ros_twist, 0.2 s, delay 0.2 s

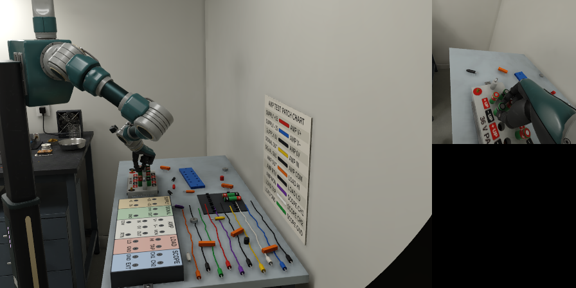R 378 -19 71, -3 24 -97, 96 28 4, 5, tips 15 33 124, 15 61 125, 6 45 63, -10 42 56, -22 41 51. Base. Camera -447 -1554 627, 61 75 -26, 78 -63 -1

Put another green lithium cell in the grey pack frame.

twist: {linear: {x: 0.001, y: -0.001, z: -0.010}, angular: {x: 0.00, y: 0.00, z: 0.00}}
gripper: {position: 0.000}
thumb: {thumb_x: 0.000, thumb_y: 0.000, thumb_z: 0.000}
index: {index_x: 0.000, index_y: 0.000, index_z: 0.000}
middle: {middle_x: 0.000, middle_y: 0.000, middle_z: 0.000}
ring: {ring_x: 0.000, ring_y: 0.000, ring_z: 0.000}
little: {little_x: 0.000, little_y: 0.000, little_z: 0.000}
cmd_vel: {linear: {x: 0.000, y: 0.000}, angular: {z: 0.00}}
